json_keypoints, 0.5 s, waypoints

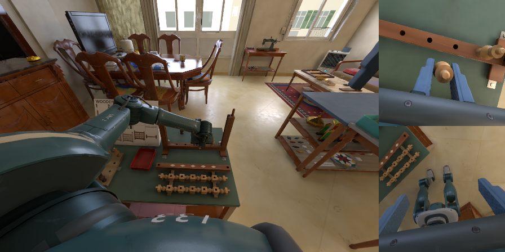R 393 -138 590, 0 0 -100, 0 -100 0, 110. L 548 240 111, 35 23 -91, 51 -86 -2, 25. Base. Head 31 41. Camera 102 43 659, 65 39 -65, 52 -86 0
{"right": {"points": [393.0, -138.0, 710.0, 393.1, -73.0, 590.0, 393.1, -203.0, 590.0]}, "left": {"points": [505.6, 212.6, 220.5, 559.2, 220.1, 111.0, 536.3, 259.2, 111.8]}, "base": [0.0, 0.0, 0.000], "head": [0.541, 0.707]}

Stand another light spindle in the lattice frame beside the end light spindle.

{"right": {"points": [393.2, -137.9, 709.8, 393.2, -72.9, 589.8, 393.2, -202.9, 589.8]}, "left": {"points": [555.2, 223.8, 201.4, 608.7, 226.1, 92.6, 596.2, 259.1, 92.9]}, "base": [-0.2, 0.1, 0.000]}
